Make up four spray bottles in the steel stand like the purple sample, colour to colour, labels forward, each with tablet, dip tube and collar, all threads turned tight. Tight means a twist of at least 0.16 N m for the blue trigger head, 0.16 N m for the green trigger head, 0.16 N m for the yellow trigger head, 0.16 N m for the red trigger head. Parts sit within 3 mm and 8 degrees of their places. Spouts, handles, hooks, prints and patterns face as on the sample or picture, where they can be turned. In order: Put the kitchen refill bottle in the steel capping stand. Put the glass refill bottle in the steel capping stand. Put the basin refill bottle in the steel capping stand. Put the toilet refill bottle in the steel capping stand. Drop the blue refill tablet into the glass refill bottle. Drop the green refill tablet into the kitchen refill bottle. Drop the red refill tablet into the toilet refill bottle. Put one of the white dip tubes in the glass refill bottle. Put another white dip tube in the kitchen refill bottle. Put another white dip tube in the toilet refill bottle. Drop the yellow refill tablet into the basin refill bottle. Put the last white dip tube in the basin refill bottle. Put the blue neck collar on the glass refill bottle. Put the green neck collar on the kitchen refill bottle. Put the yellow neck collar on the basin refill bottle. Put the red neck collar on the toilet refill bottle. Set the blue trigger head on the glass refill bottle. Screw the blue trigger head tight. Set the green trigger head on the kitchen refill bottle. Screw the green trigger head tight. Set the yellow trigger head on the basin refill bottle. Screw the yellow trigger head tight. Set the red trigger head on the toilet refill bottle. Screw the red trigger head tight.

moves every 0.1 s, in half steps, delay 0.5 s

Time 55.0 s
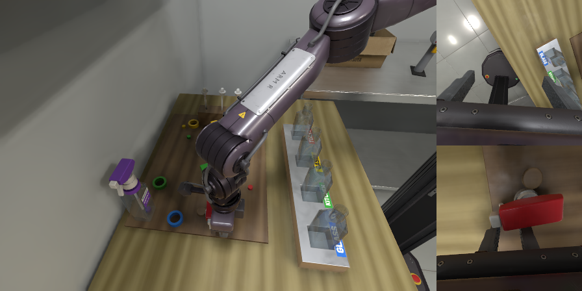C545 R502637312500600500513500599030e553529351 L591546262500600500426500568110e664440261

hold
hold
hold
hold
hold
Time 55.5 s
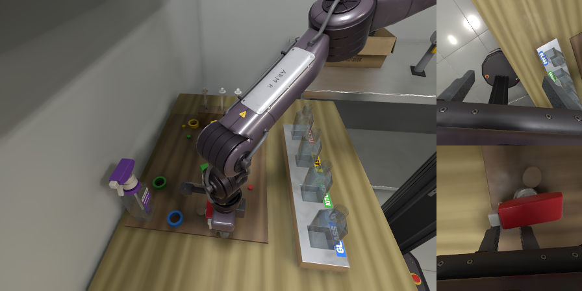C545 R502637313500600500513500599030e552529353 L591546262500600500426500568110e664440261

hold
hold
R506480499500498500509
R509462494500496500500
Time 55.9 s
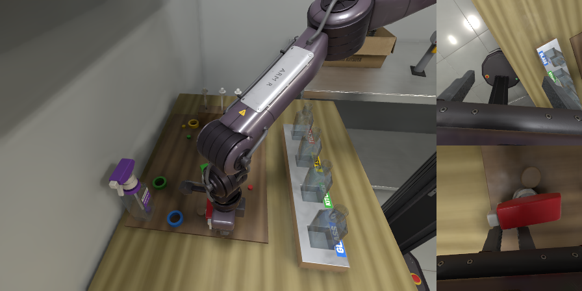C545 R502637313500600499513501599014e552529353 L591546262500600500426500568110e664440261

R519440477500484500500
R532426457500470500500
R549422448502456501500
R559424448502446500500
R569428454500442500500
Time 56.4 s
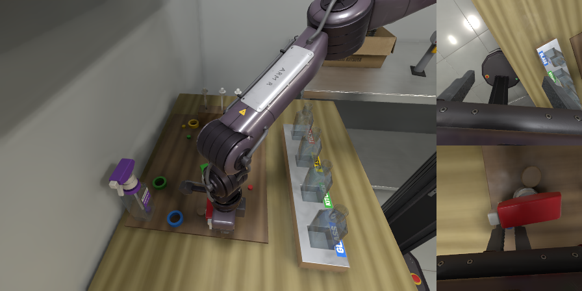C545 R502635312500600499512501599014e551527355 L591546262500600500426500568110e664440261

R578432466500442500500
R588438480500442498500
R590440490500440498500e493464514
R595444501500440500500e491448515
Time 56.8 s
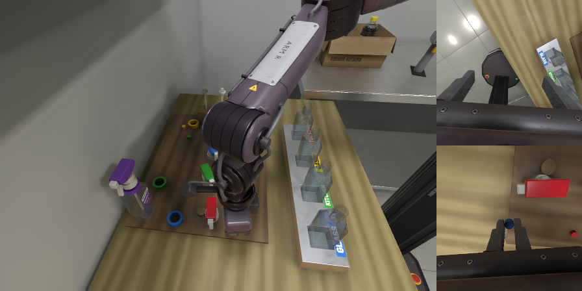C545 R511617301500600500479500598015e549520359 L591546262500600500426500568110e664440261

R598450510502442500500e494446518
R600458520501444498500e497452513
R598466527501450498500e500462515
R581484527500466498500e501482512
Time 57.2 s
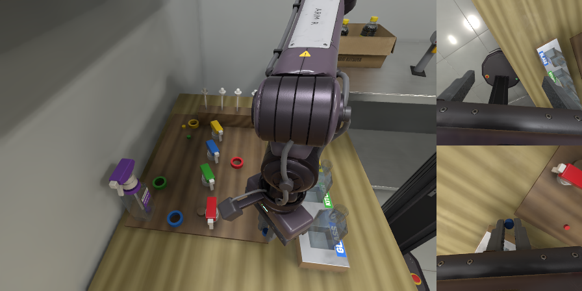C545 R527605296500600500443500582015e547513364 L591546262500600500426500568110e664440261

R561500522500482500500
R532514513
R511522503
R503516497
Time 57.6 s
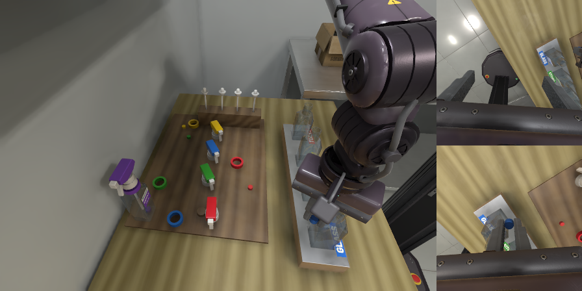C545 R548594298500600500413500549015e547502369 L591546262500600500426500568110e664439261

hold
R504498501500500500500
hold
hold
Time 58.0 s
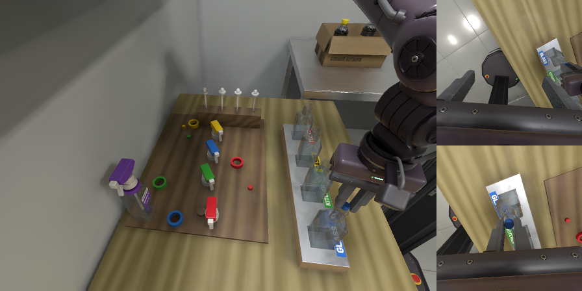C545 R559595302500600500408500538015e547502370 L591546262500600500426500568110e664440261

R500498502
R499498502
R500498502
hold
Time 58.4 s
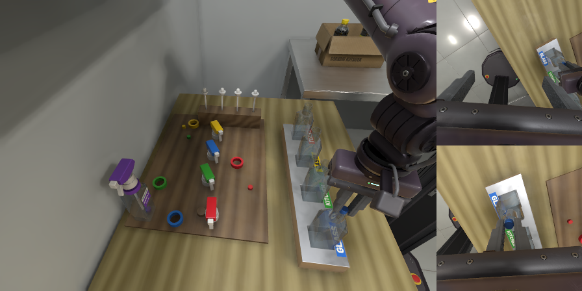C545 R559597302500600500408500538015e547503370 L591546262500600500426500568110e664440261

hold
hold
hold
R502500500
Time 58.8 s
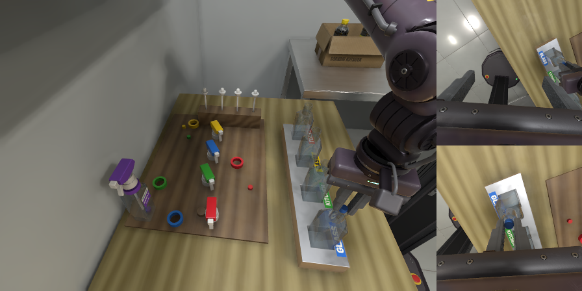C545 R558597303500600500408500538015e547503370 L591546262500600500426500568110e664440261

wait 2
R502498501
hold
R504498501500500500510
hold
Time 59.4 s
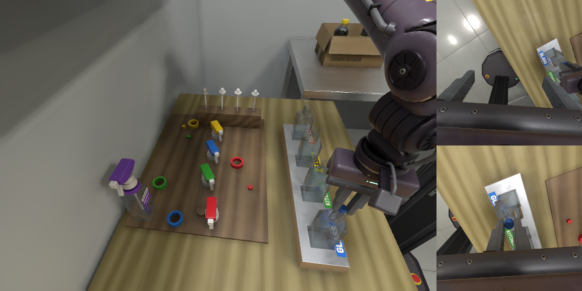C545 R558597302500600500408500538015e547503370 L591546262500600500426500568110e664440261

hold
R502498500
hold
hold
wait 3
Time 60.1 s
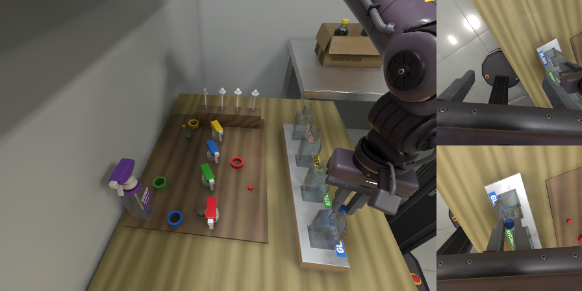C545 R558597303500600500408500538025e547503370 L591546262500600500426500568110e664440261

hold
hold
hold
hold
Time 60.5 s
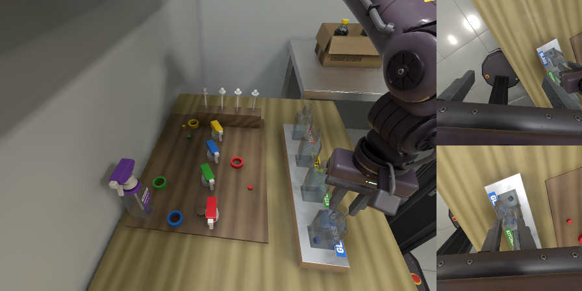C545 R558597303500600500408500538025e547503370 L591546262500600500426500568110e664440261

R497488505500500500505
R487480514
R463482534498506500500
R441490552496512501500
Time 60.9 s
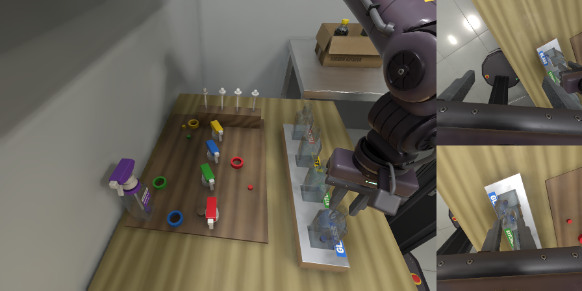C545 R558597303500600500408500538025e547503370 L591546262500600500426500568110e664440261

R430498565495520503500
R427506570493526506500
R429510571491530506500
R432510573491532506500
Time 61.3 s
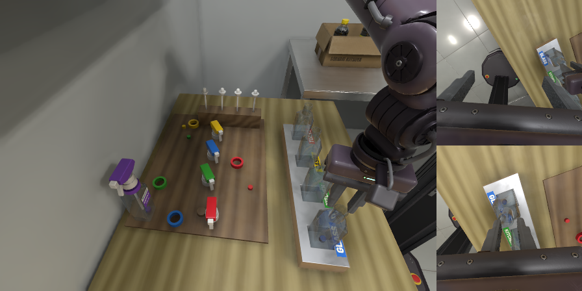C545 R555594305500600500408500538025e548501376 L591546262500600500426500568110e664440261

R432512573492532508500
R432514575492532508500
R435516576492532508500
R435518576492534510500
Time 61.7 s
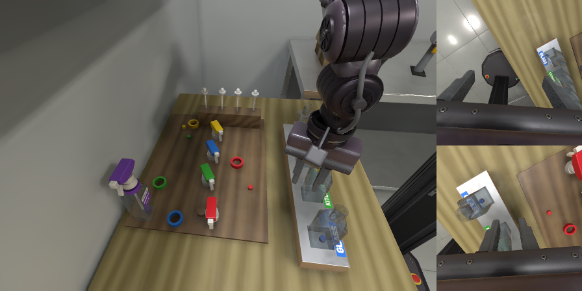C545 R539595319497600495416500554030e554501393 L590546262500600500426500568110e664440261

R437518576494534510500
R437518576494532510500e518504520
R437520576494532510500e514504515
R439522577495534512500e508502508
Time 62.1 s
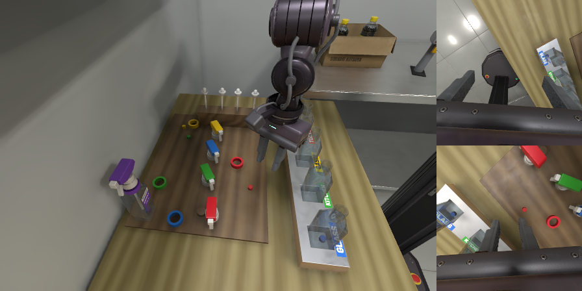C545 R523598336490599490432500573030e561501406 L591546262500600500426500568110e664440260

R439522575495534512500e502502501
R440524579497532511500e497504495
R439526577499532511500e488504486
R439528575499534513500e483506482
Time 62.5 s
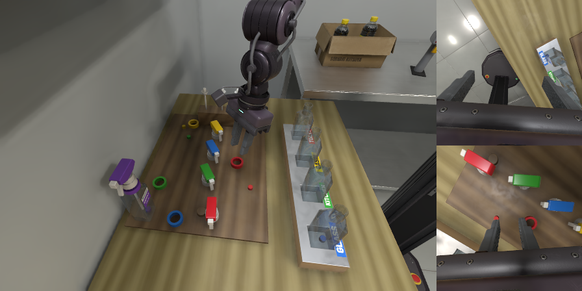C545 R506604356480597489455500590030e566501411 L591546262500600500426500568110e664440261

R440530573499534513500
R442532572499532513500
R442538572501528510500
R443542568500524508500e460530440
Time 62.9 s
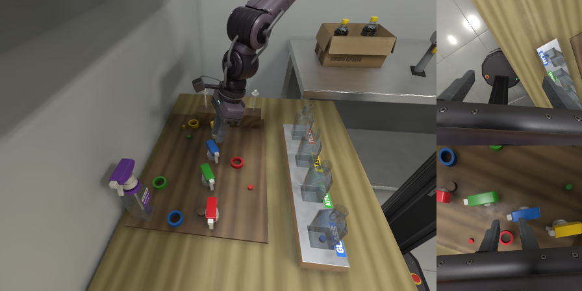C545 R494609371471595492477500597030e566501411 L591546262500600500426500568110e664440260

R454542555500516506500e463536437
R462536538501508506500
R483534523
R498526507500502502500
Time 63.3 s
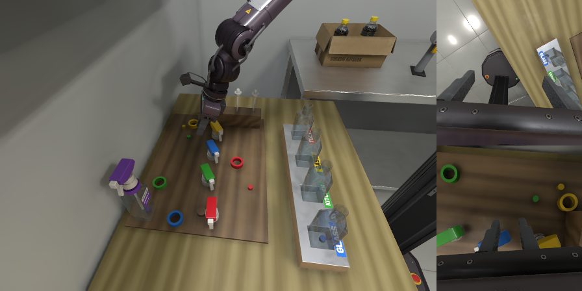C545 R479617388461592500502500600030e561504405 L591546262500600500426500568110e664440260

R504512501
R506502500500500500500
hold
R504496499
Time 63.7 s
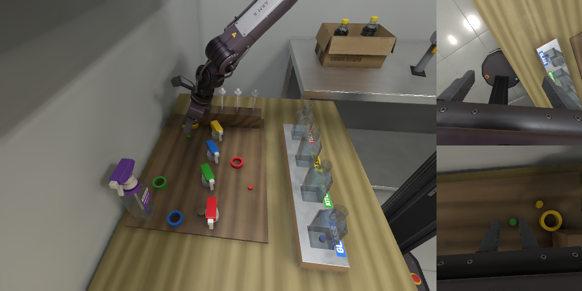C545 R469627399458591505512500599030e555512394 L590546262500600500426500568110e664440260

R504496499
R504504499
R504510499
R506516499
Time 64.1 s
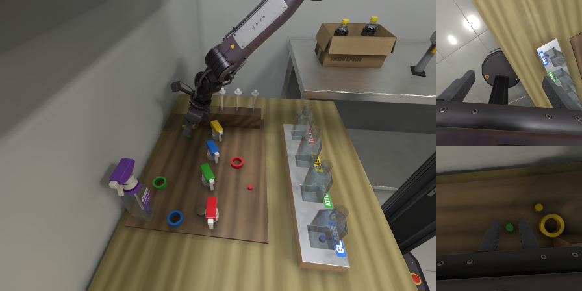C545 R469630400458591505513500599030e555514392 L591546262500600500426500568110e664440260

R506518499
R504518499
R504516501
hold
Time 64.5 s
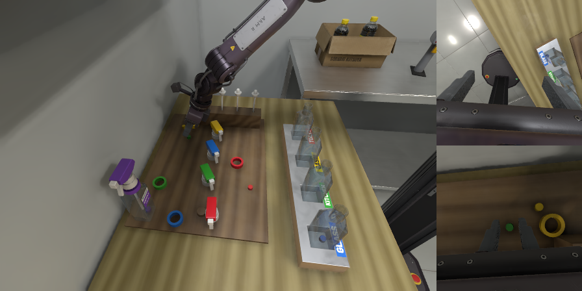C545 R469631400458591505513500599030e555516391 L591546262500600500426500568110e664440260

R504500499
R504496499
hold
R504494501500500500481
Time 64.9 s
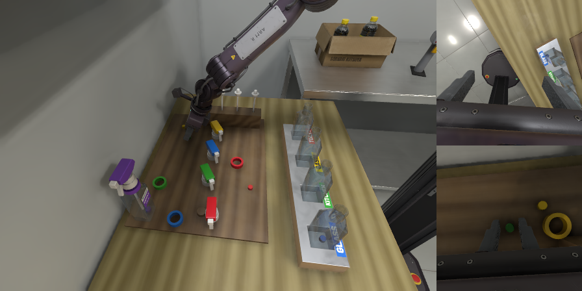C545 R469636400458591505513500599030e555520388 L591546262500600500426500568110e664440260

hold
hold
hold
hold
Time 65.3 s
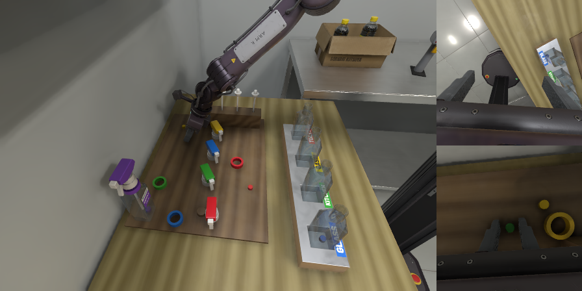C545 R469636400458591505513500599030e555521388 L591546262500600500426500568110e664440260

hold
hold
hold
hold
hold
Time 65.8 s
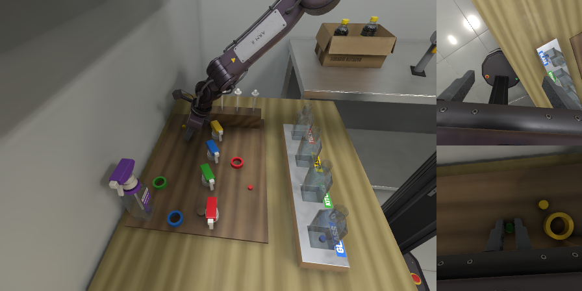C545 R469636400458591505513500599014e555521388 L591546262500600500426500568110e664440260

R504494499
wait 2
R506496500
hold
R504494499500500502509
R505482497
R513466495500498500500
R535450485500494500500
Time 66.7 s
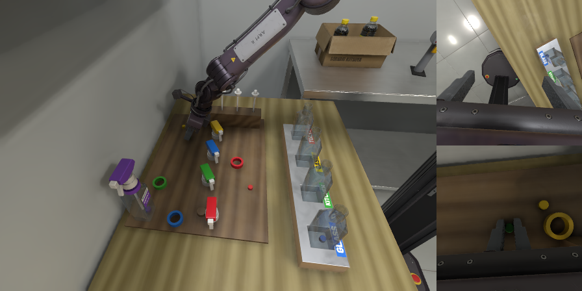C545 R469636400458591505513500599014e555520388 L591546262500600500426500568110e664440260

R559440471500486500500
R573438461500474500500
R581440455500464498500
R585444452498458499500
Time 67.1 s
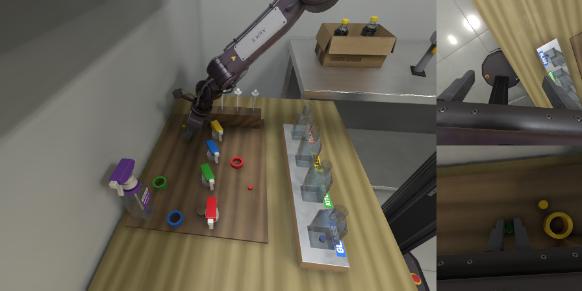C545 R469634399458590505513500599014e555516391 L590546262500600500426500568110e664440260

R585450452498454500500e555466554 Le492504502
R584454450500454500500e548468542
R586456449500454500500
R585458445498454499500
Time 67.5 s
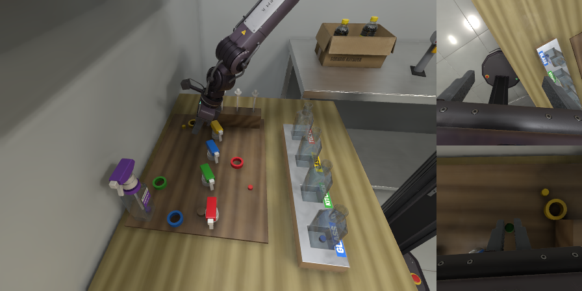C545 R482622392457590500498499600015e565502410 L591546262500600500426500568110e664440260

R587462445500454498500
R587464445500456500500
R587466445500456500500e533484516
R586468441500454498500
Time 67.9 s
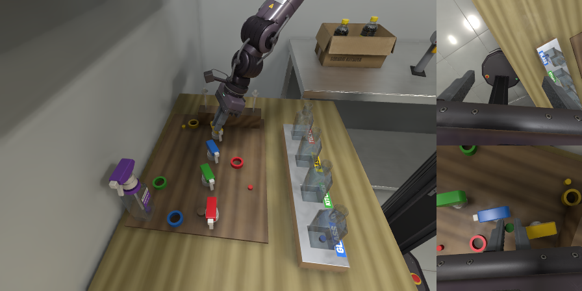C545 R500611381460590485464500593015e578495421 L591546262501600500426500568110e664440260

R583468438500454498500
R583472436500456500500
R582474434498456500500e504496501
R582476432500456498500e496502499
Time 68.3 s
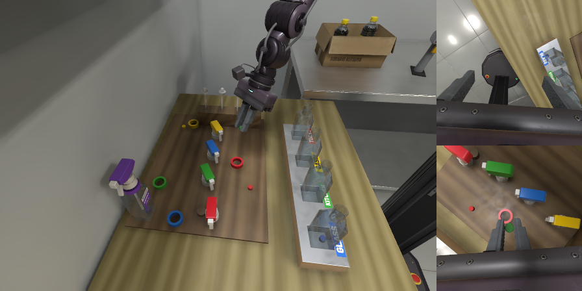C545 R519602369468591473435500576015e587489426 L591546262501600500426500568110e664440260

R579478429500456498500e484508496
R576482427500462500500
R572486426500470500500
R559496438500480500500
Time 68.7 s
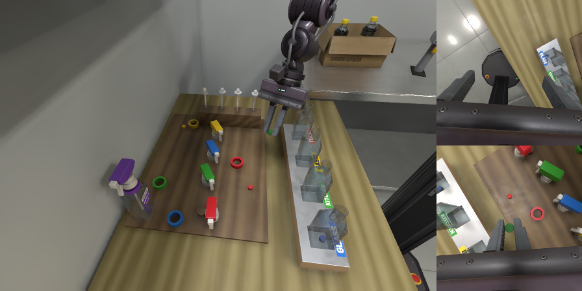C545 R538596355479591463413500549015e590486427 L591546262500600500426500568110e664440261

R544506454500490500500
R525516475
R509522494
R502516501
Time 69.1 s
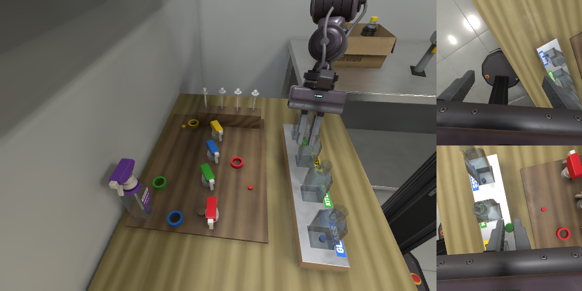C545 R554592339492591459402500520015e585488425 L591546262500600500426500568110e664440261

hold
hold
hold
hold
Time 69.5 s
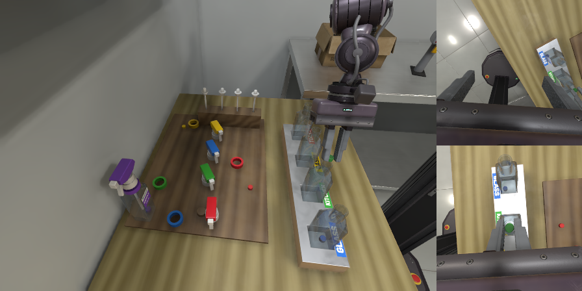C545 R562594330495591458401500512015e579491421 L591546262500600500426500568110e664440261

hold
R502500500
R500500500
hold
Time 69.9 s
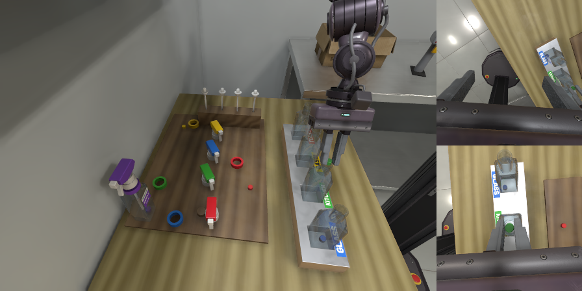C545 R562596330495591458401500513015e578491421 L591546262500600500426500568110e664440261

hold
hold
R504498499500500500510
hold
hold
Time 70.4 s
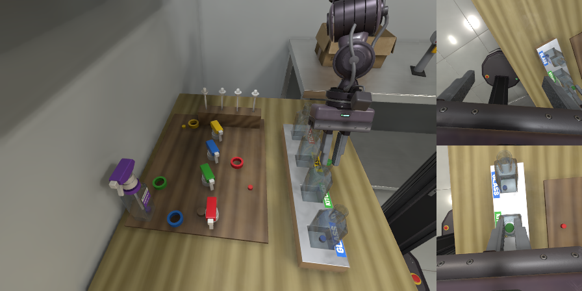C545 R561596330495591458401500513015e578491421 L591546262500600500426500568110e664440261

hold
hold
hold
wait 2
R497486503500500500505
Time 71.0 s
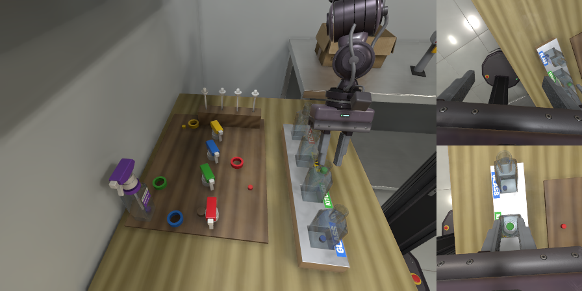C545 R562596330495591458401500513025e578491421 L591546262500600500426500568110e664440261

R483476506502500500500
R455488518510500499500
R427508529516500498500
R413530532522500497500
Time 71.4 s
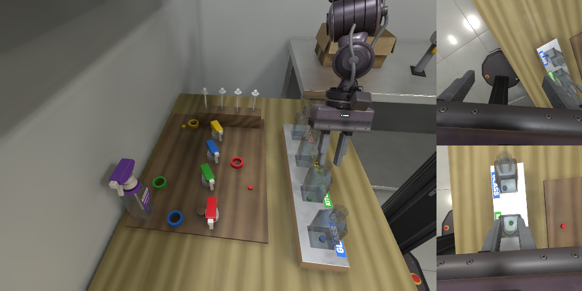C545 R562596330495591458401500513025e578491421 L591546262500600500426500568110e664440261

R414548534526500498500
R419560531526500498500
R426568527526500498500
R435576519526500498500
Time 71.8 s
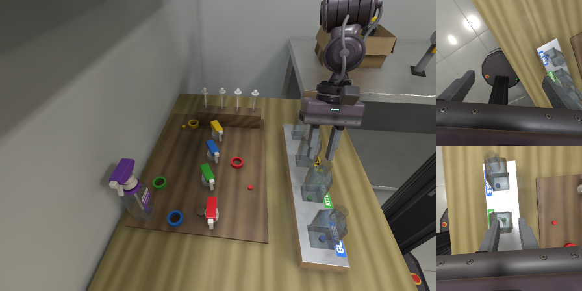C545 R551594334496593464401500513030e576492420 L591546262500600500426500568110e664440261

R443580512525500500500
R460578506521500501500
R476572502515500500500e469540434
R490554502508500500500
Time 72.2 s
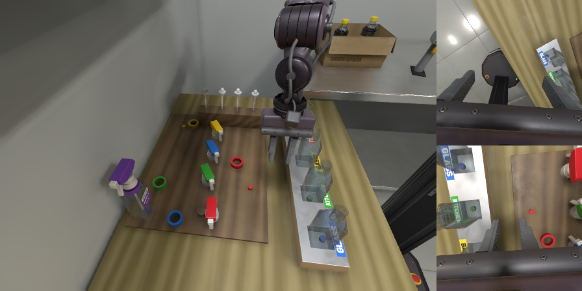C545 R532608341499599483401501513030e564501409 L590546262501600500426500568110e664440261

R498530500
R505514503
hold
hold
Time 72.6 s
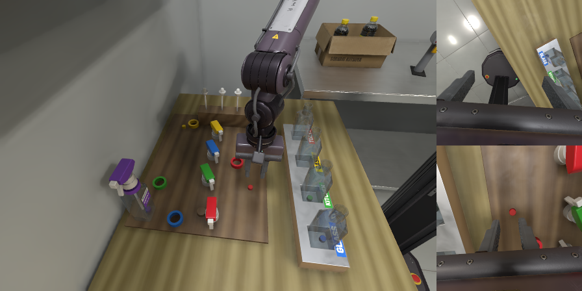C545 R522626342501600499401501513030e555511394 L591546262500600500426500568110e664440261

R502498500
R502500500
R502506500
R502512501
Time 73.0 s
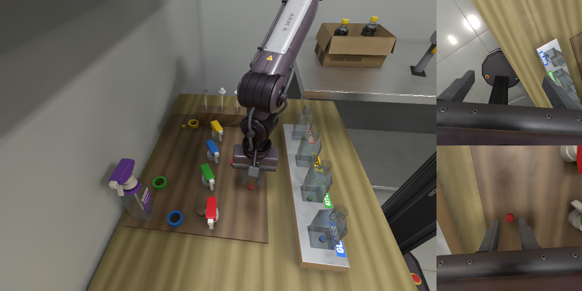C545 R522630342500600500401500513030e554513391 L591546262500600500426500568110e664440261

R503518503
R502522501
R504522499
R504516501
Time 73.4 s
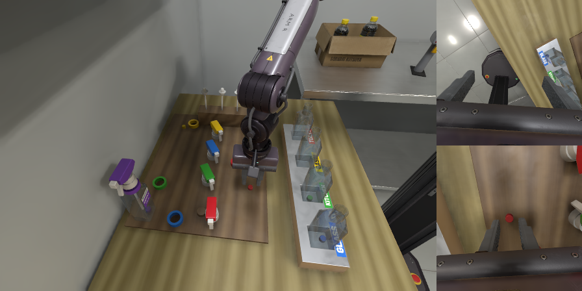C545 R521631342500600500401500513030e554514391 L591546262500600500426500568110e664440261

R502508501
hold
R504498499
hold
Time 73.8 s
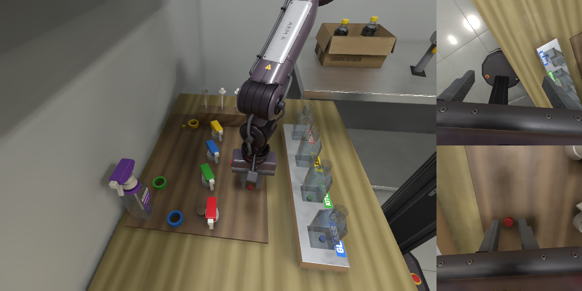C545 R521636342500600500401500513030e554516388 L591546262500600500426500568110e664440261

R502498500500500500481
R502498501
hold
hold
hold
